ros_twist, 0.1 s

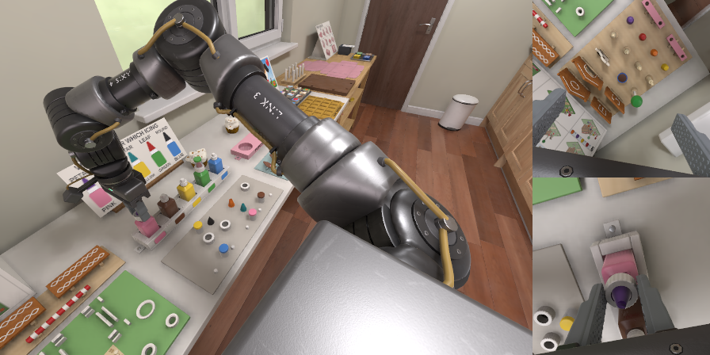R 587 -153 102, 0 0 -100, 99 14 0, 32. L 421 320 332, 0 0 -100, -72 69 1, 110. Base. Camera 101 -67 553, 45 -59 -67, -79 -61 0

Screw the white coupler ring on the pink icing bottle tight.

right_twist: {linear: {x: -0.004, y: -0.001, z: 0.003}, angular: {x: 0.00, y: 0.00, z: 0.05}}
right_gripper: {position: 0.023}
left_twist: {linear: {x: 0.000, y: 0.000, z: 0.000}, angular: {x: 0.00, y: 0.00, z: 0.00}}
left_gripper: {position: 0.110}
cmd_vel: {linear: {x: 0.000, y: 0.000}, angular: {z: 0.00}}
